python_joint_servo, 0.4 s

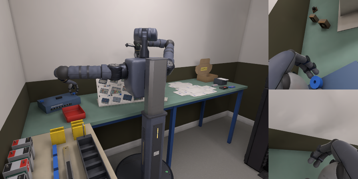R joints 129 36 -97 116 89 -102 104, 464 -144 330, 0 0 -100, 86 -50 0, 30, tips 15 24 124, 24 69 125, 6 69 125, -10 40 66, -21 39 60. L joints 99 79 -111 77 131 -66 -77, 490 478 82, 0 0 -100, -46 89 0, 28, tips 16 -24 124, 24 -68 125, 7 -67 125, -10 -42 59, -22 -40 53. Torso joints 691. Base. Camera -947 565 547, 86 -42 -31, -44 -90 1
right.servo_j([2.249, 0.634, -1.686, 2.025, 1.561, -1.787, 1.816])
right.gripper.move(0.030)
right.move_thumb(0.015, 0.024, 0.124)
right.move_index(0.024, 0.069, 0.125)
right.move_middle(0.006, 0.069, 0.125)
right.move_ring(-0.010, 0.040, 0.066)
right.move_little(-0.021, 0.039, 0.060)
left.servo_j([1.734, 1.372, -1.945, 1.346, 2.290, -1.151, -1.337])
left.gripper.move(0.028)
left.move_thumb(0.016, -0.024, 0.124)
left.move_index(0.024, -0.068, 0.125)
left.move_middle(0.007, -0.067, 0.125)
left.move_ring(-0.010, -0.042, 0.059)
left.move_little(-0.022, -0.040, 0.053)
torso.move(0.691)
base.move(0.000, 0.000, 0.000)

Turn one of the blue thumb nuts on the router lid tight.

right.servo_j([2.248, 0.634, -1.687, 2.024, 1.560, -1.786, 1.814])
right.move_thumb(0.014, 0.025, 0.124)
right.move_ring(-0.010, 0.040, 0.065)
left.servo_j([1.734, 1.377, -1.945, 1.350, 2.291, -1.147, -1.332])
left.gripper.move(0.021)
left.move_thumb(0.015, -0.029, 0.124)
left.move_index(0.024, -0.064, 0.125)
left.move_middle(0.007, -0.064, 0.125)
left.move_ring(-0.010, -0.040, 0.066)
left.move_little(-0.021, -0.039, 0.059)
